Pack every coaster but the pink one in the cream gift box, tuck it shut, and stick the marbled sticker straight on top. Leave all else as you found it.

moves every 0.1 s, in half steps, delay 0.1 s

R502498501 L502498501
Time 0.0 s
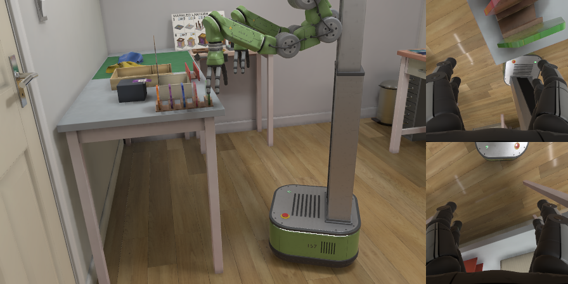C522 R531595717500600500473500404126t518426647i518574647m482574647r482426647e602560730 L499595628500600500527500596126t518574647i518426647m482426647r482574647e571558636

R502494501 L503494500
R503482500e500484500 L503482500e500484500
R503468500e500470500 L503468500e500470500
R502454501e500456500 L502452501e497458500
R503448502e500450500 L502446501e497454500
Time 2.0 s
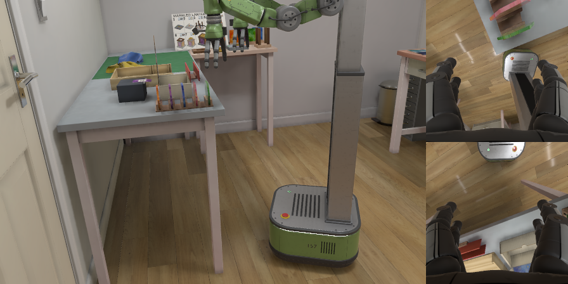C522 R530569718500600499477499403126t518427647i518573647m482573647r482427647e601534731 L499570628500600500529500596126t518573647i518427647m482427647r482573647e571532636

R449488537489456505500t500511500i500489500m500489500r500511500 L496500502500540500500t500488500i500512500m500512500r500488500
R436484545485444507500t500510500i500489500m500489500r500511500 L495502504500550500500t500490500i500511500m500511500r500489500
R429482550486438509500t500507500i500489500m500489500r500511500 L494502505500558500500t500493500i500511500m500511500r500489500
R427482553486436512500t500506500i500489500m500489500r500511500 L495502506500560500500t500495500i500511500m500511500r500489500
R427482553487436515500t500505500i500489500m500489500r500511500 L496500505500560500500t500495500i500511500m500511500r500489500
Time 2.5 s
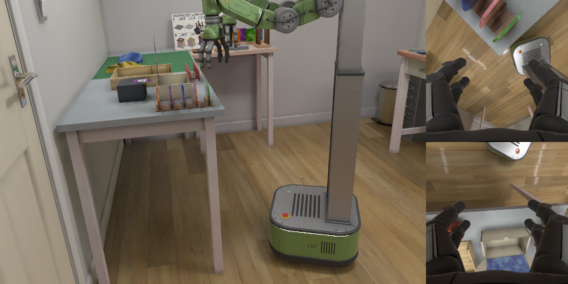C522 R513566729498599486526487404096t518443647i518555647m482555647r482445647e587530734 L497570629500600500569500573095t518557647i518446647m482446647r482554647e569534636

R430482553485436517500t500506500i500489500m500489500r500511500 L498500503500560500500t500494500i500511500m500511500r500489500
R431482551487436518500t500507500i500489500m500489500r500511500 L496500505502560501500t500493500i500511500m500511500r500489500
R428482552488438521500t500508500i500489500m500489500r500511500 L495502506502560501500t500492500i500511500m500511500r500489500
R428482552486438522500t500509500i500489500m500489500r500511500 L495502504500558500500t500491500i500512500m500512500r500488500
R428482552488438523500t500509500i500488500m500488500r500512500 L495502504500558500500t500491500i500512500m500512500r500488500
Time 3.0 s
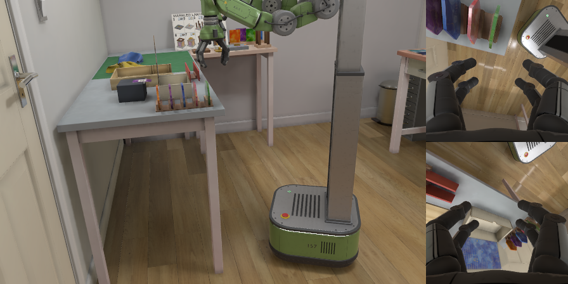C522 R494561742495596471576485437069t518454647i518539647m482539647r482461647e569522743 L495571630500600500597500526068t518546647i518462647m482462647r482538647e567536636

R428482552488440526500t500509500i500488500m500488500r500512500 L495502504500558500500t500491500i500512500m500512500r500488500
R433484548488444526500t500509500i500487500m500487500r500513500 L496502505500554500500t500490500i500513500m500513500r500487500
R447486539491456523500t500512499i500487499m500487499r500513499 L498500503500544500500t500488500i500513500m500513500r500487500
R463488527494468518500t500512500i500492500m500492500r500508500 L499498502499532502500t500488500i500506500m500506500r500494500
R482492514497484510500t500512500i500494500m500494500r500506500 L503498500499516502500t500487500i500505500m500505500r500495500
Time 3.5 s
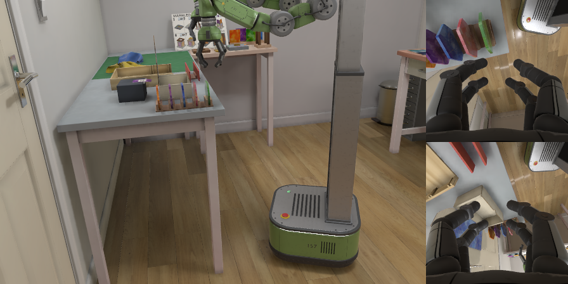C522 R477558753493591460597498478035t518470647i518521647m482521647r482479647e555512754 L494572631500600500598500483034t518530647i518479647m482479647r482521647e566537636

R496496502t500512500i500496500m500496500r500504500 Lt500493499i500502499m500502499r500498499
R502498497502500501500t500502499i500495499m500495499r500505499 Li500509497m500509497r500491497
R504500498502500501500t500505498i500489496m500489496r500511496 Lt500497500i500501500m500501500r500499500
Rt500504500i500499500m500499500r500501500 Lt500498500i500502500m500502500r500498500
R503500500t500506499i500495498m500495498r500505498 Lt500492498i500508498m500508498r500492498
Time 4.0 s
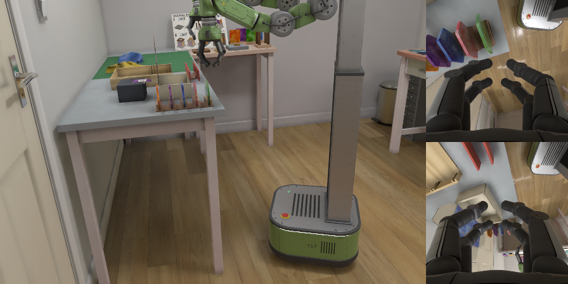C522 R477558754492591460598500480015t518481646i518512645m482512645r482488645e554512754 L494572631500600500598500481021t518521647i518484646m482484646r482516646e566537636

Rt500509497i500490496m500490496r500510496 Lt500498500i500498500m500498500r500502500
Rt500499501i500503501m500503501r500497501 Lt500497499i500502499m500502499r500498499
Rt500498502i500507503m500507503r500493503 Lt500501501i500494502m500494502r500506502
hold
hold
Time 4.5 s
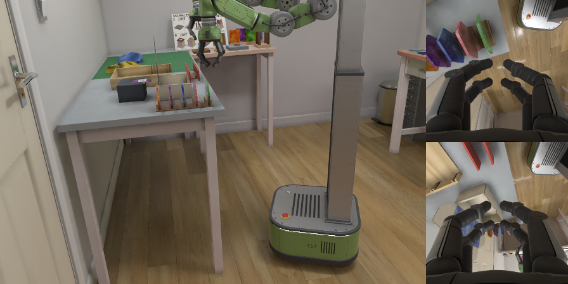C522 R477558754492591460598500480016t518483647i518515646m482515646r482485647e554512754 L494572631500600500598500481018t518518646i518483646m482483646r482517646e566537636

B502498502
B507490510
B515480520
B523469531
B530461540
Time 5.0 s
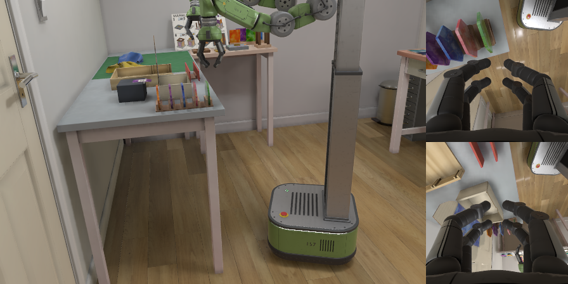C522 R470557753494591460599500485018t518483647i518517647m482517647r482483647e546512759 L494572631499600501599501486020t518518646i518482647m482482647r482518647e565537642

B535455546
B539451550
B540449552
L504500495 B540450553
B537453550
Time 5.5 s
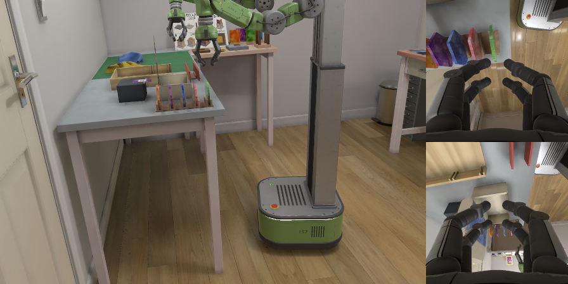C522 R444558756502591459600500503018t518483647i518517647m482517647r482483647e520512773 L490571640500600500600500504020t518518646i518482647m482482647r482518647e559537661

B533458545
B527464537
B521473527
B513483517
hold
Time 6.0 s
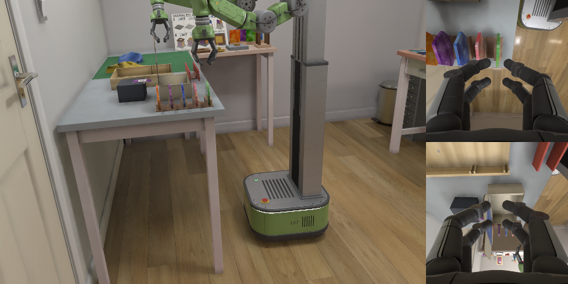C522 R427558754507591459599500516018t518483647i518517647m482517647r482483647e501512780 L487571645500600499599500517020t518518646i518482647m482482647r482518647e553537674

hold
hold
hold
hold
hold
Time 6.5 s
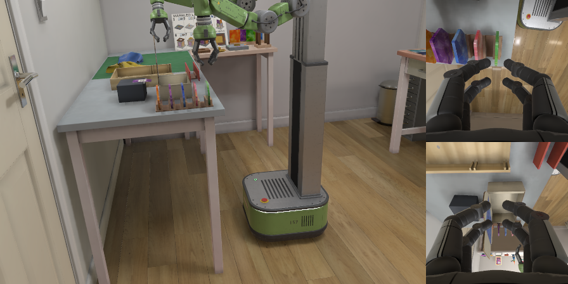C522 R429557752506591460599500516018t518483647i518517647m482517647r482483647e500512780 L488571643499600500599501517020t518518646i518482647m482482647r482518647e553537674

hold
hold
hold
hold
L506502499
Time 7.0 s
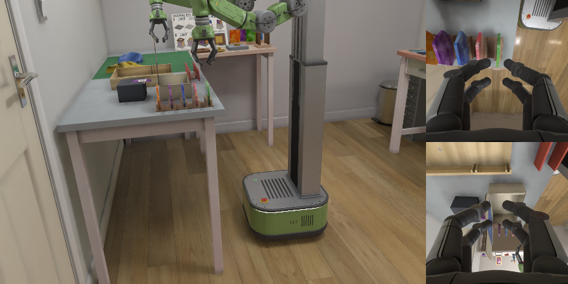C522 R428558753507591460599500516018t518483647i518517647m482517647r482483647e500512780 L487572644500600500599500517020t518518646i518482647m482482647r482518647e553537674

R504498501 L502518501
R504498501 L500538503500502500500e503522502
R504498501 L500556503
L502564501500502500500e509528504
R507496500500502500500 L503554500
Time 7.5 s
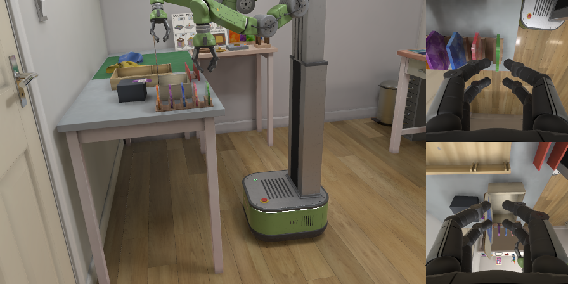C522 R428557752506591460599500516018t518483647i518517647m482517647r482483647e501512780 L487583644500600500599500516020t518518646i518482647m482482647r482518647e554543674

L504540501
R507498500 L503522502
hold
hold
hold
hold
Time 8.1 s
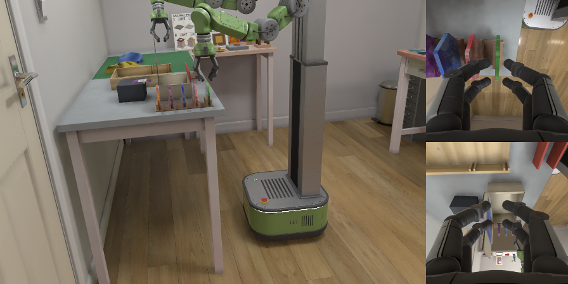C522 R429557752506591460599500515018t518483647i518517647m482517647r482483647e501513780 L487588644500600500599500515020t518518646i518482647m482482647r482518647e556546675

L503498500
R506496502
hold
hold
hold
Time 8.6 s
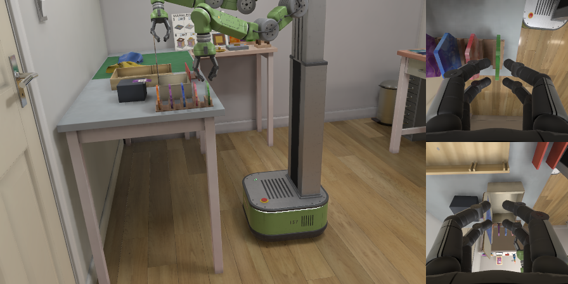C522 R429557752506591460599500515018t518483647i518517647m482517647r482483647e502513780 L487588644500600500599500515020t518518646i518482647m482482647r482518647e556546675

L502514501t500498500i500503500m500503500r500497500
L502526501t500496500i500506500m500506500r500494500
L503524500t500496500
L504516501t500496501i500506500m500506500r500494500
L503508502t500496501i500506500m500506500r500494500
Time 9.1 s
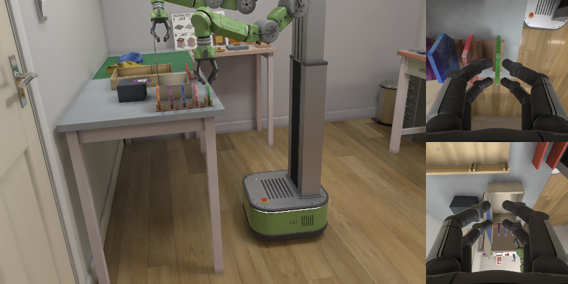C522 R429557752506591460599500515018t518483647i518517647m482517647r482483647e502513780 L487593644500600500599500515011t518514646i518487647m482487647r482513647e556548675

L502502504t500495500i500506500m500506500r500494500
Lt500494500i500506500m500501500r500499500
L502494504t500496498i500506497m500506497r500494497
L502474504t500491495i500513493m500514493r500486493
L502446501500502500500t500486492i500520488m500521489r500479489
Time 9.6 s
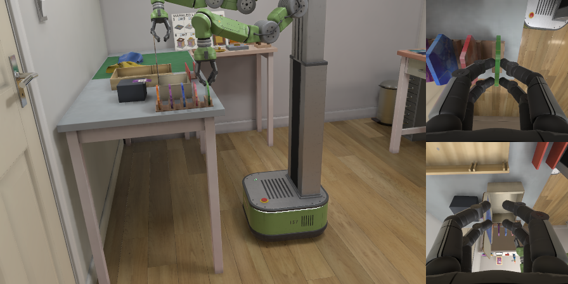C522 R429557753506591460599500515018t518483647i518517647m482517647r482483647e502513780 L488593644500600500599500515004t518511648i518491648m482490647r482510647e556547675

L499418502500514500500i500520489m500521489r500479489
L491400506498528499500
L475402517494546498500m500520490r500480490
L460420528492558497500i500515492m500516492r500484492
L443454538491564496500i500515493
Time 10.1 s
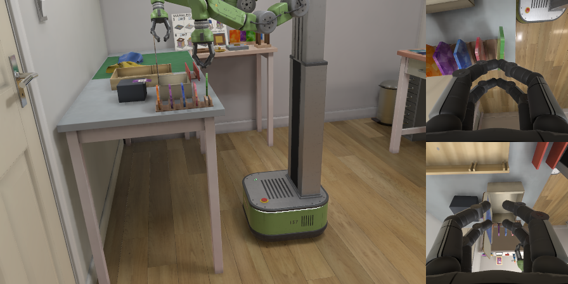C522 R429557752506591460599500515018t518483647i518517647m482517647r482483647e502513780 L484571647500600497600500490000t518507645i518496644m482495645r482505645e550534675

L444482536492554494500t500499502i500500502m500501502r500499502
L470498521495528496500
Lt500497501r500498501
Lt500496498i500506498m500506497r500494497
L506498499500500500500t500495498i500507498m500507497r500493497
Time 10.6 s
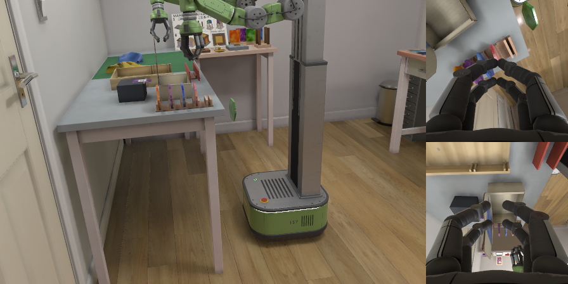C522 R429557753506591460599500515018t518483647i518517647m482517647r482483647e502513780 L475567652502600492592495461000t518507647i518494647m482493647r482507647e544533675

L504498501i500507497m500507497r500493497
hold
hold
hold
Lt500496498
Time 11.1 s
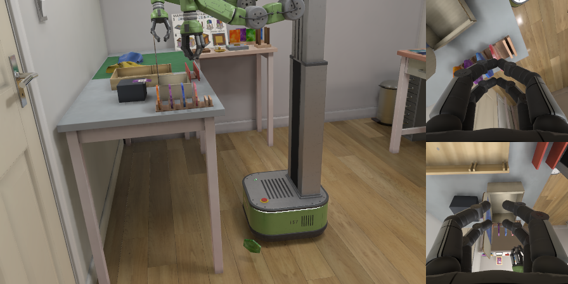C522 R429557753506591460599500515018t518483647i518517647m482517647r482483647e502513780 L475567652502600492592495461000t518507647i518495647m482494647r482506647e544532675

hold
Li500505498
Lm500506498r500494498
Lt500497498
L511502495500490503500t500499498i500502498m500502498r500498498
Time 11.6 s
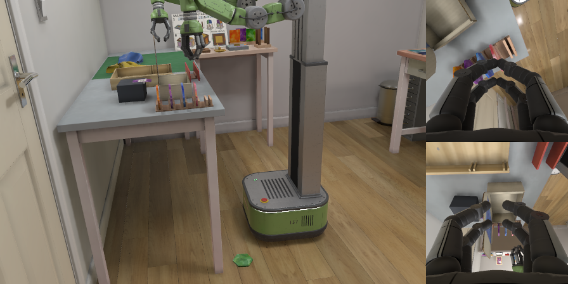C522 R429557753506591460599500515018t518483647i518517647m482517647r482483647e502513780 L475567652502600492592495461000t518507647i518495647m482494647r482506647e544532675

L524508488500478503500t500506499i500494499m500494499r500505499
L539514477502462504500t500511500i500487500m500488500r500512500
L552518469504448505500t500511500i500487501m500488500r500512500
L560520465505442504500t500507500
L563522464503440502500t500502500r500504500
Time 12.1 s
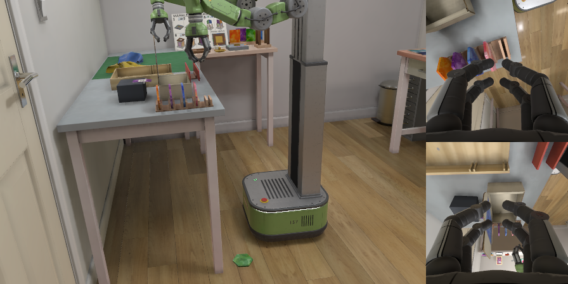C522 R429557753506591460599500515018t518483647i518517647m482517647r482483647e502513780 L484570647501600494600499491018t518518646i518484647m482483646r482516647e553534675

L562522466503438502500i500499500m500499500r500501500
Re496498499 L560524465503438502500e536514504
L559522466503440502500t500499500i500501500m500501500r500499500
L558522468503442502500
L547516472502452501500
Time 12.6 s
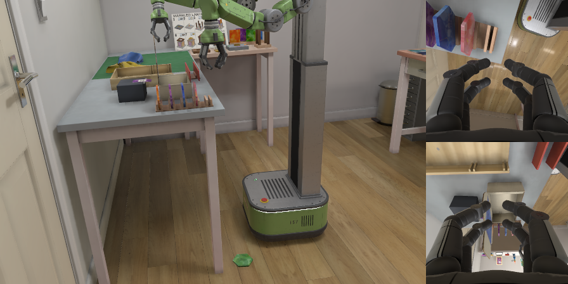C522 R429557753506591460599500515018t518483647i518517647m482517647r482483647e502513780 L499577637500600499589501545021t518518646i518482647m482482646r482518646e563537677

L537512480503466500500
L520506490500482500500
L507502497500492500500
hold
hold
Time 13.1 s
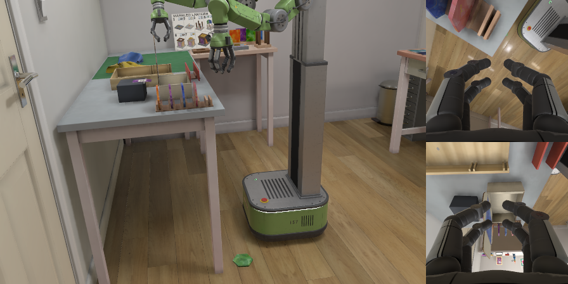C522 R429557752506591460599500515018t518483647i518517647m482517647r482483647e502513780 L505579634500600500577500564020t518518646i518482647m482482646r482518646e566537677

L479502505500510500500t500504500i500496500m500496500r500504500
L451504509500522500500
L419506513500532500500
L397510517500538500500
L383512519499542502500
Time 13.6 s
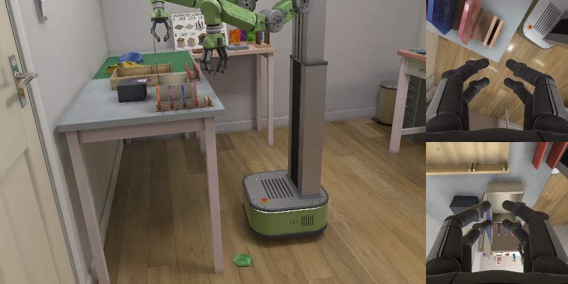C522 R429557753506591460599500515018t518483647i518517647m482517647r482483647e502513780 L493580636501600500586499550027t518522646i518479647m482479646r482521646e554537673

L382512520500544503500
L392512520500542503500
L406516518500536503500
L434526509498522503500
L463532503498510503500
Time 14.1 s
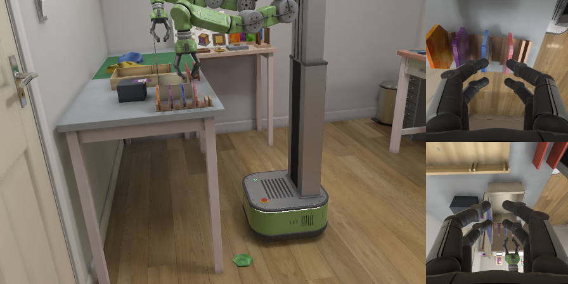C522 R429557752506591460599500515018t518483647i518517647m482517647r482483647e502513780 L464585640501600500599499517027t518522646i518478647m482478646r482522646e534536668

L487524501
hold
hold
hold
L503514500t500498500i500503500m500502500r500498500
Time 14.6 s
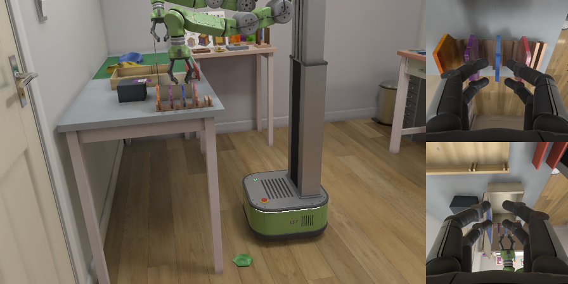C522 R429557752506591460599500515018t518483647i518517647m482517647r482483647e502513780 L461589640500600500599500515027t518522646i518478647m482478646r482522646e533538668

L502528501t500496500i500506500m500504500r500495500
L502526501m500504500
L502516501t500496500i500506499m500504500r500495500
Lt500496500i500506499m500504500r500495500
Lt500496500i500505500m500504500r500495500
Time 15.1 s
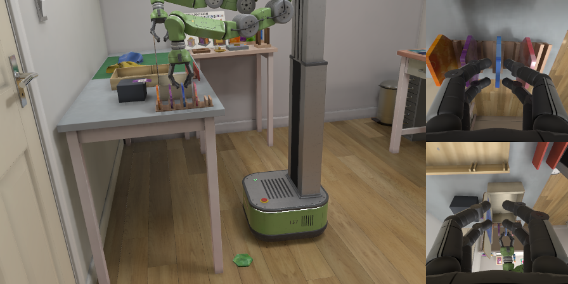C522 R429557752506591460599500515018t518483647i518517647m482517647r482483647e502513780 L461594640500600500599500515016t518517646i518485647m482483646r482516646e533540668

Lt500496500i500504500m500504500r500495500
Lt500496500i500504500m500505500r500495500
Lt500496500i500505500r500495500
Lt500496500i500505500m500505500r500495500
Lt500501500i500499500m500505500r500500499
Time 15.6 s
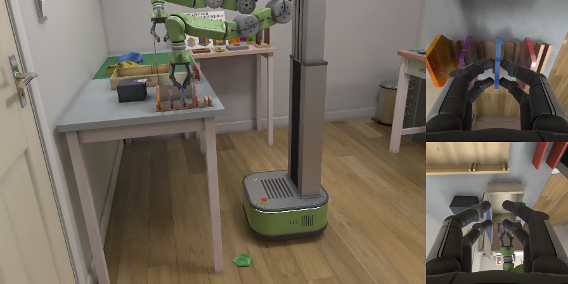C522 R429557752506591460599500515018t518483647i518517647m482517647r482483647e502513780 L461594640500600500599500515005t518511647i518490647m482489647r482510647e533540668

Lt500499500i500503499m500501500r500497499
L503494500t500492497i500514494m500511495r500486494
L503486500t500483493i500524488m500521489r500475488
L502478501t500480489i500529483m500528484r500470483
L502474501m500527484
L503482502i500529483
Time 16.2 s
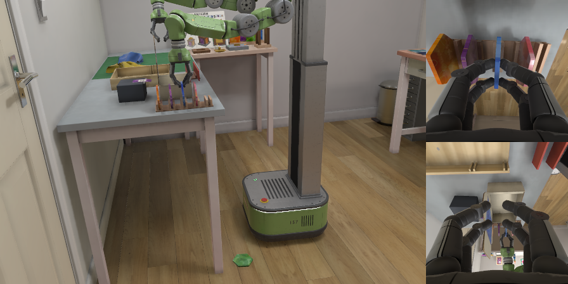C522 R429557752506591460599500515018t518483647i518517647m482517647r482483647e502513780 L461591640500600500599500515002t518509646i518491647m482490646r482508646e533538668

hold
hold
Le491512496
hold
hold
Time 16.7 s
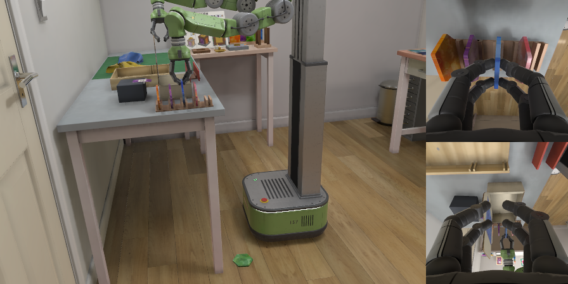C522 R429557752506591460599500515018t518483647i518517647m482517647r482483647e502513780 L461590640500600500599500515001t518509646i518491646m482491646r482508646e533539668

L502470501e492494497
L502442501500504500500e488480496
L502414501500512500500
L500404507498522499500
L496418519494538498500
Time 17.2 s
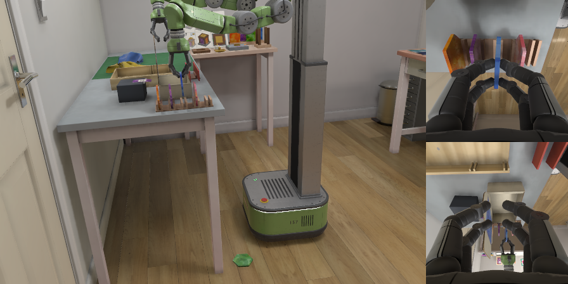C522 R429557752506591460599500515018t518483647i518517647m482517647r482483647e502512780 L461577640500600499600500509001t518509646i518492646m482491646r482508646e531532667

L492440531492554497500
L490470542492564494500
L485490548490566493500
L484500560489566492500
L483502572487568491500
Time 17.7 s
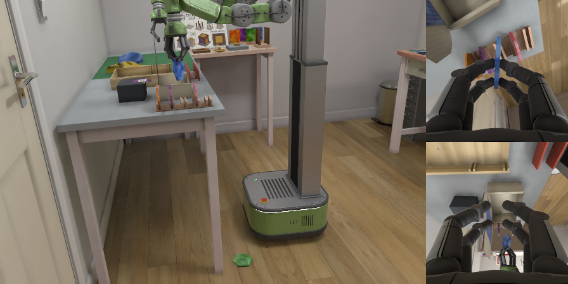C522 R429557752506591460599500515018t518483647i518517647m482517647r482483647e502512780 L457567650501600491591495459001t518509646i518492646m482491646r482508646e528530673

L484508587485566487500
L483510599483564485500
L480510606482564484500
L480512606483564483500
L481520605482562480500
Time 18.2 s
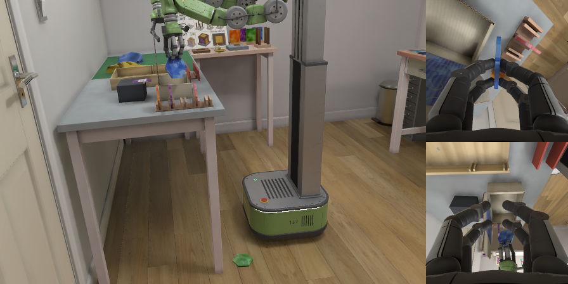C522 R429557753506591460599500515018t518483647i518517647m482517647r482483647e502513780 L452570674504597475550476417001t518509646i518492646m482491646r482508646e523532687

L483536599481556479500
L486564574480536483500
L492588546480518490500
L496594522484506495500
L499586512487502498500
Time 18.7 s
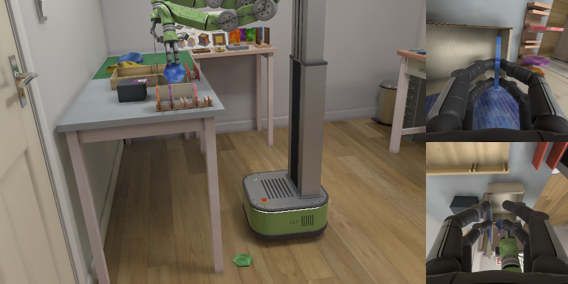C522 R429557753506591460599500515018t518483647i518517647m482517647r482483647e502513780 L448585693507589455513455412001t518509646i518492646m482491646r482508646e517538700

L500564503492500501500
L504544498
L505520496
Le493460500
hold
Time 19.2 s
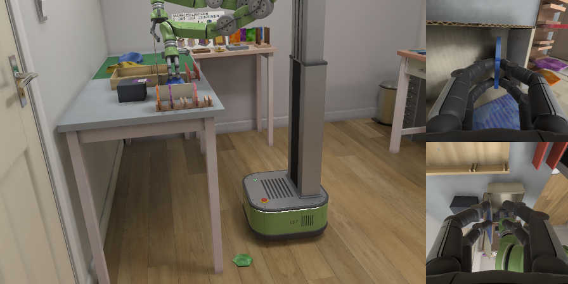C522 R429557753506591460599500515018t518483647i518517647m482517647r482483647e502513780 L448598694508587451513450414001t518509646i518492646m482491646r482508646e517541701

Le490456503
Le489454502
Le489454502
L502498497
hold
L505498496
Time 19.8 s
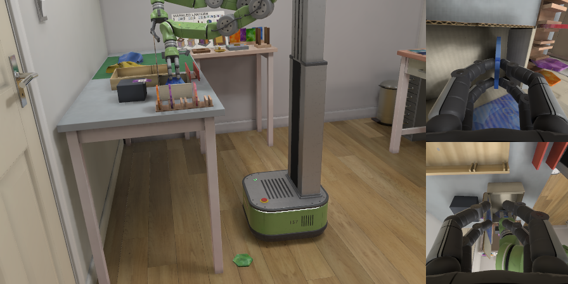C522 R429557753506591460599500515018t518483647i518517647m482517647r482483647e502513780 L447598694507587451513451414001t518509646i518492646m482491646r482508646e517541701

Le492458501
Le490456503
hold
L501502506t500491496i500516493m500515493r500485493
L499508519t500501500i500501500m500501500r500499500
L498516530i500499500m500499500r500501500
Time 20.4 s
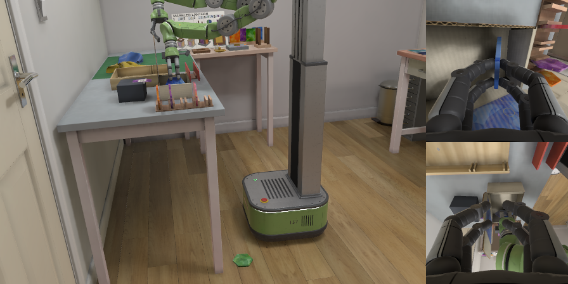C522 R429557753506591460599500515018t518483647i518517647m482517647r482483647e502513780 L447599695507587451513450414003t518510646i518491647m482490647r482509647e517540702

L497526538t500501500i500499500m500499500r500501500
L497534535504500501500t500502500i500499499m500499499r500502500
L499540529516500502500t500503500i500499499m500499499r500503500
L502544518531500505500t500509500i500492499m500493499r500510500
L503546510546500508500t500510500i500491498m500493499r500511500
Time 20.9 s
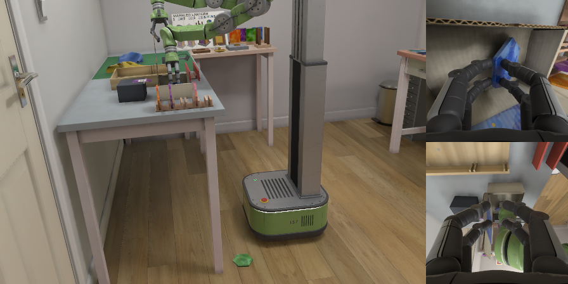C522 R429557753506591459599500515018t518483647i518517647m482517647r482483647e502513780 L446609704507591460514460410014t518514646i518485648m482483647r482514647e515540703

L503536502555500510500t500510500i500493498m500494498r500510499
L505516494557500509500t500504501i500496499m500498499r500506500
L502492494546500508500t500498500i500500501m500501500r500500501
L501474498526500504500i500502501m500502501r500497501
L503458500510502500500t500497500
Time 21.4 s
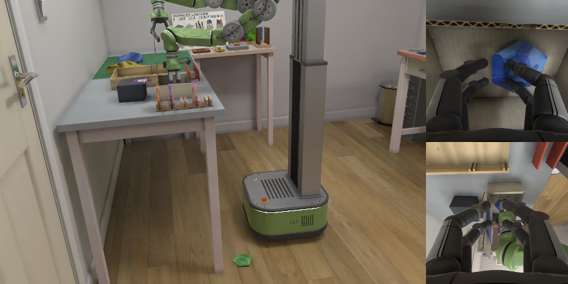C522 R429557752506591460599500515018t518483647i518517647m482517647r482483647e502512780 L446611705500600499515499401026t518521646i518478647m482479646r482522647e523547692

L508444496503506500500i500502500
L511428478500516500500
L515416452498528499500
L517424421498538499500
L519450392500548500500
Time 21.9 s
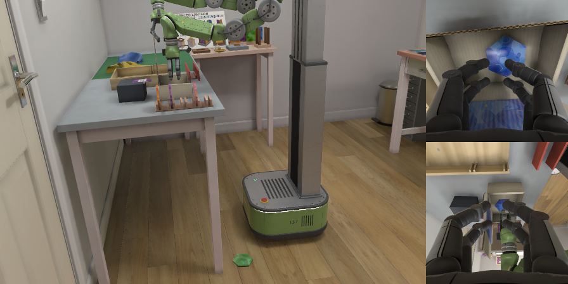C522 R429557753506591459599500515018t518483647i518517647m482517647r482483647e502512780 L448593696499600500497500400023t518519646i518480647m482480647r482520647e525545688

L516470376501554498500
L514474372498554499500
L513474373498554499500
L516476376498554499500
L512476381498556499500
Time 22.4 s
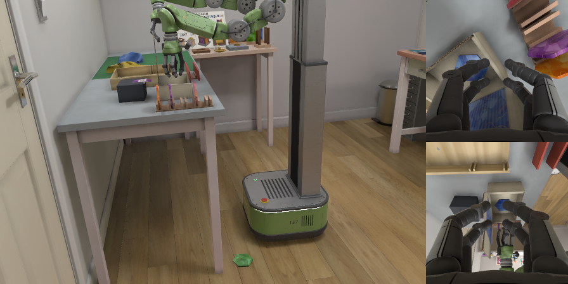C522 R429557752506591460599500515018t518483647i518517647m482517647r482483647e502512780 L452586663500600501450501414023t518519646i518480647m482480647r482520647e525544675

L509478388497562500500
L502484408497566500500
L494494434497568500500
L486498458500568500500
L482500470500568500500
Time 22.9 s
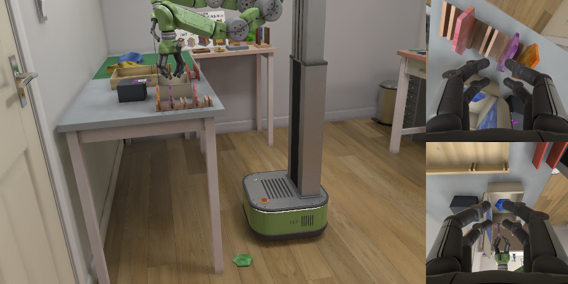C522 R429557752506591460599500515018t518483647i518517647m482517647r482483647e502513780 L451584641501600501410501456023t518519646i518480647m482480647r482520647e521542665

L485510479499556502500
L491524486499538502500
L497526493499520502500
L501514498
hold
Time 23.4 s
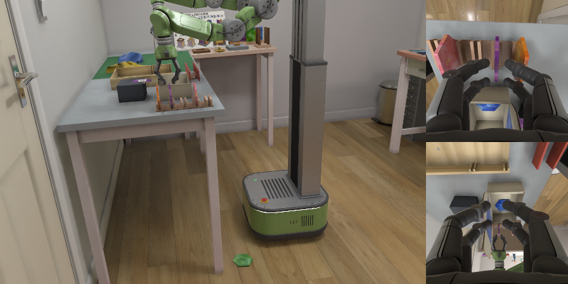C522 R429557752506591460599500515018t518483647i518517647m482517647r482483647e502513780 L448589638500600500401501486023t518519646i518480647m482480647r482520647e519543663

hold
hold
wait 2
L502498504
L503496507
hold
